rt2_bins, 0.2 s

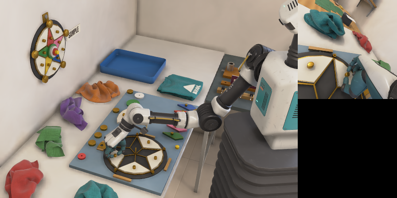R 560 -234 832, 3 2 -100, 89 45 4, 10, tips 18 29 107, 18 62 109, 7 45 63, -10 43 56, -22 42 51. Base. Camera 621 958 1938, -14 -82 -55, -99 13 5

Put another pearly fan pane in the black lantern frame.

0 127 123 138 128 128 124 211 128 128 128 127 130 128 128 128 131 128 126 131 128 127 130 128 128 128
